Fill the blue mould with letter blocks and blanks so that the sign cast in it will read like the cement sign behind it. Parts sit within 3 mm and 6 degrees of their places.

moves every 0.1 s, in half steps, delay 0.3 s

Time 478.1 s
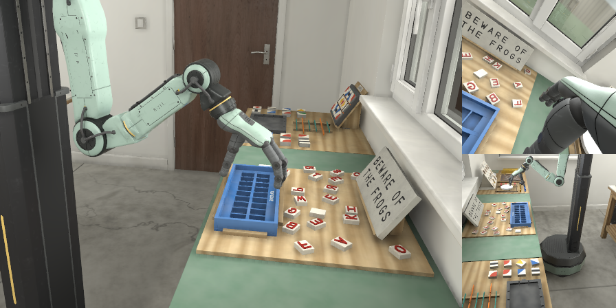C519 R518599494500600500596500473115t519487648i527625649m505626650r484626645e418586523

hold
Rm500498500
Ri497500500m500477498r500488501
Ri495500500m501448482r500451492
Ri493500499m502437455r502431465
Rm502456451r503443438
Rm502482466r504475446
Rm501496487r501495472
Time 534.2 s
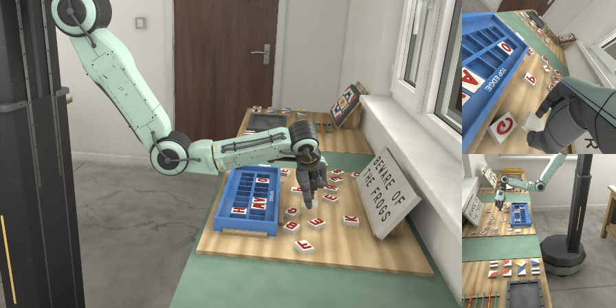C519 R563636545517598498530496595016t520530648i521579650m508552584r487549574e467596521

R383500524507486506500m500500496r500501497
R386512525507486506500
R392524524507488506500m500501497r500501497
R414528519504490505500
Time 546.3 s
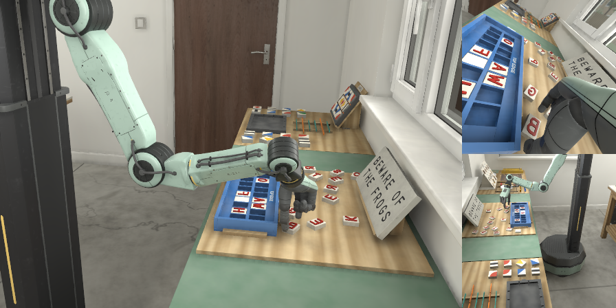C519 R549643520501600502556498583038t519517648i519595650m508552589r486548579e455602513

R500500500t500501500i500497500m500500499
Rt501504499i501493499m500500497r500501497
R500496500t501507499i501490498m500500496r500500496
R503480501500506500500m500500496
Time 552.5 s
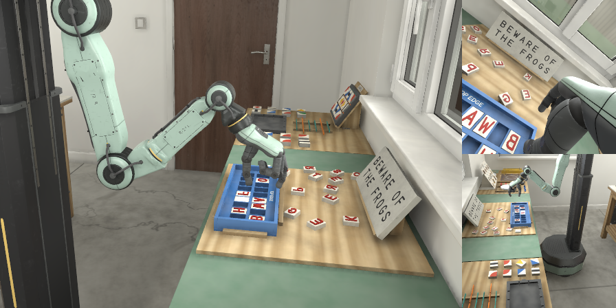C519 R529615525500600500599500486040t519515648i519597650m508552589r486549579e430610527

B498500552
B498500555
R499500503 B497500557
B497500560
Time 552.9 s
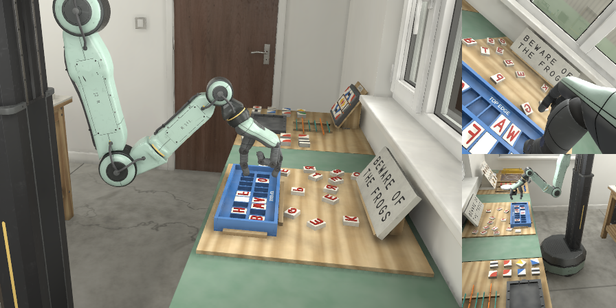C519 R527615544500600500600500500040t519515648i519597650m508552589r486549579e429610532

B497500562
B497500564
B497500566
B497500567
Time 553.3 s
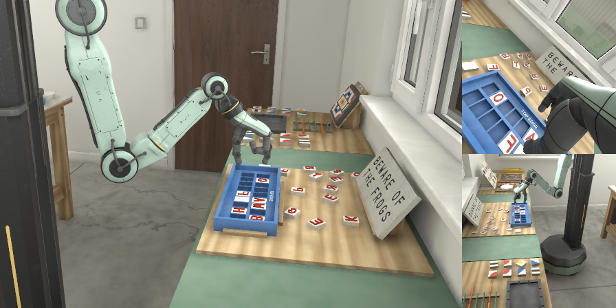C519 R521615568500600500598500518040t519515648i519597650m508552589r486549579e427610539

B497500568
B496500569
B496500570
B497500570
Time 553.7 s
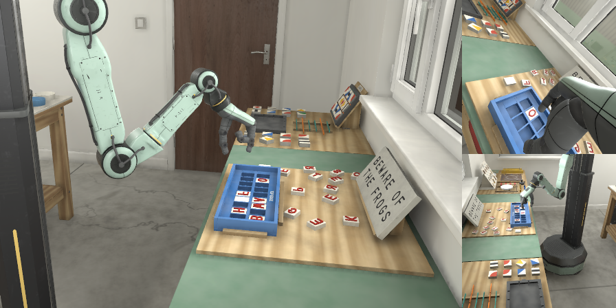C519 R510615593500600500593500537040t519515648i519597650m508552589r486549579e423610546

B497500569
B497500569
B497500569
B497500568
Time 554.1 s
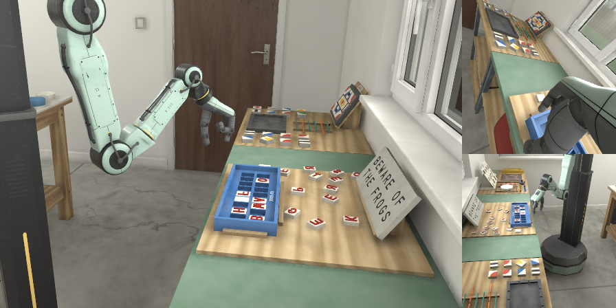C519 R492615617500600500583500556040t519515648i519597650m508552589r486549579e418610552

B496500566
B496500565
B497500563
B497500561
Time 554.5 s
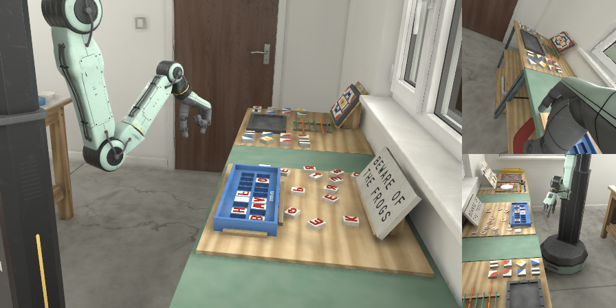C519 R470615636500600500569500573040t519515648i519597650m508552589r486549579e411610557

B497500559
B497500557
B498500553
B498500550
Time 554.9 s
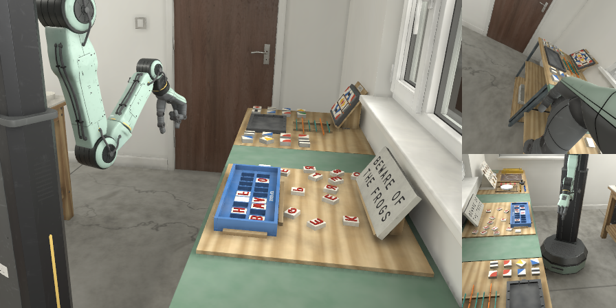C519 R446615649500600500553500585040t519515648i519597650m508552589r486549579e404610560

R502500499 B498500547
B498500544
B498500540
B498500536
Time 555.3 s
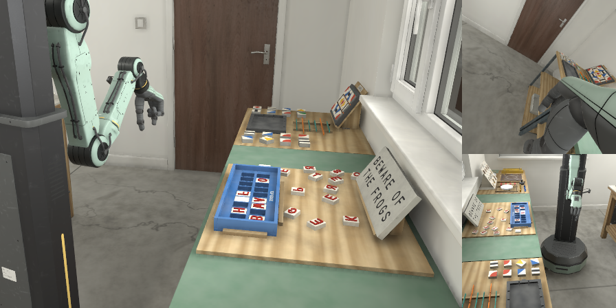C519 R424615656500600500538500592040t519515648i519597650m508552589r486549579e398610561

B498500532
B498500528
B499500524
B499500520
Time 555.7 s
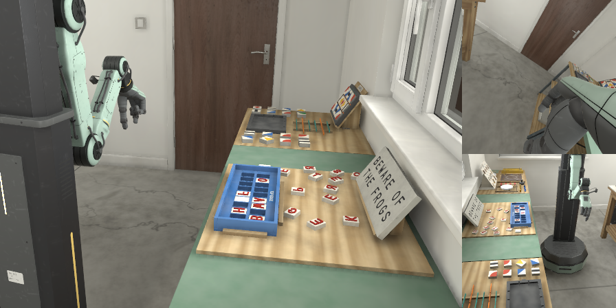C519 R407615659500600500526500597040t519515648i519597650m508552589r486549579e393610562

R503500501 B499500516
B499500511
B500500507
hold
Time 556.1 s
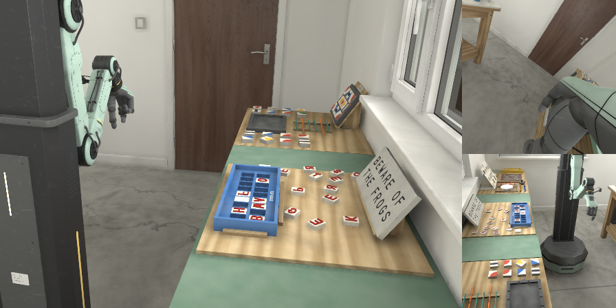C519 R397615660500600500519500598040t519515648i519597650m508552589r486549579e391610562

B504500500
B511500499
B518500499
B525500499
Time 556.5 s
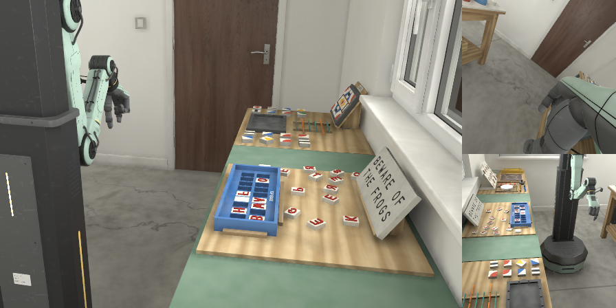C519 R394615660500600500516500599040t519515648i519597650m508552589r486549579e390610562

B532500499
B538500499
B543500499
B548500499
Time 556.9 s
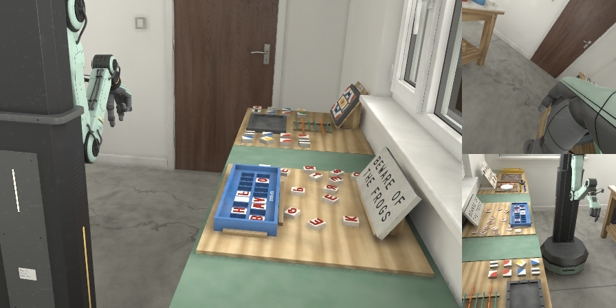C519 R395615667500600500516500599040t519515648i519597650m508552589r486549579e391610569

B552500499
B556500500
B560500500
B562500500
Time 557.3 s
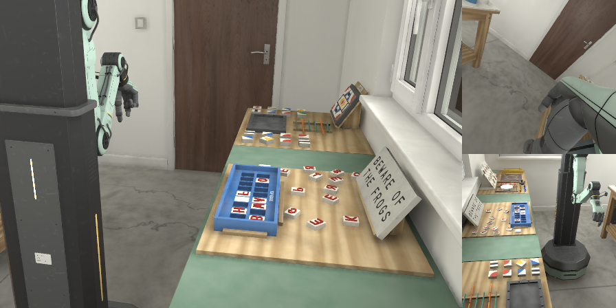C519 R398615686500600500516500599040t519515648i519597650m508552589r486549579e394610588

B562500500
B562500500
B562500500
B561500500
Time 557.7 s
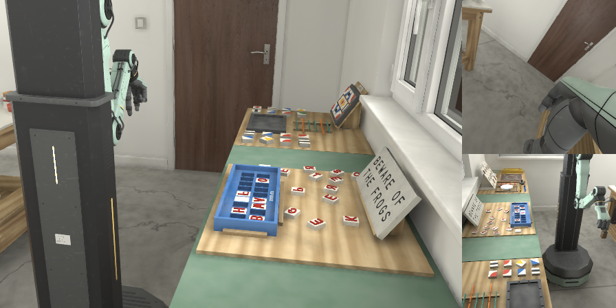C519 R402615712500600500516500599040t519515648i519597650m508552589r486549579e398610614

B558500500
B555500500
B552500500
B547500500
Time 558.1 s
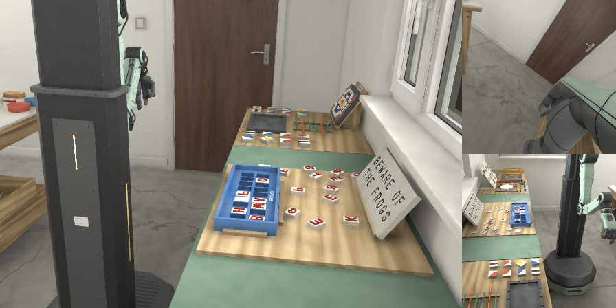C519 R406615739500600500516500599040t519515648i519597650m508552589r486549579e403610641

B542500500
B537500500
B531500500
B524500500
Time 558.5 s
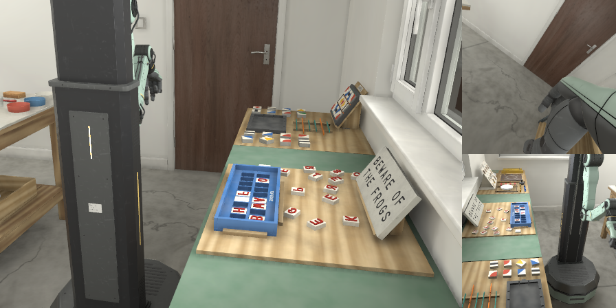C519 R410615763500600500516500599040t519515648i519597650m508552589r486549579e406610664

B517500500
B510500500
hold
hold
